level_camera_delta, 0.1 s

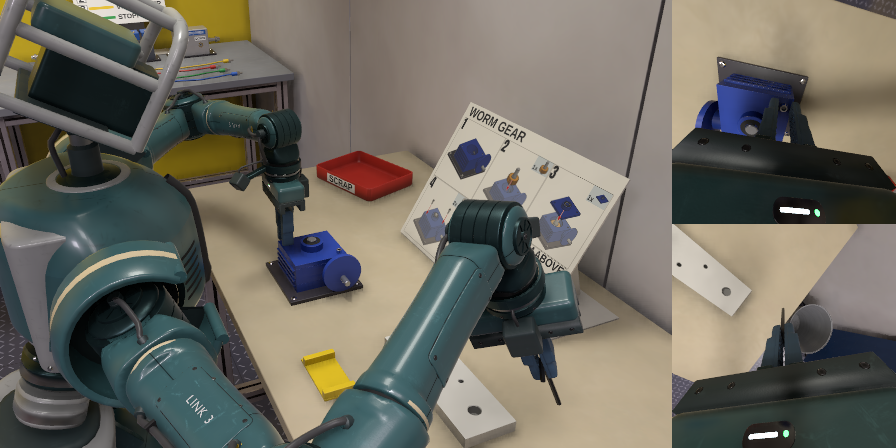R 222 482 573, 40 90 17, 90 -36 -24, 4. L -103 588 1073, 0 100 0, -37 0 93, 17. Base. Camera 666, -1 47 88, 100 2 0

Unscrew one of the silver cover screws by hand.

R500500500500500500496 L500500500499559501500 B500500500
